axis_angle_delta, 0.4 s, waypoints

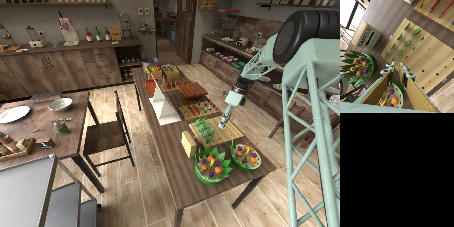R 807 375 121, -32 7 -95, 95 -6 -32, 17. Base. Camera 48 260 788, 62 45 -64, 59 -80 0

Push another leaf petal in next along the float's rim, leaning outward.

position: 1.3 2.9 -1.2; rotation: 0.03 0.30 -0.95 27.8
base: 0.0 0.0 0.0
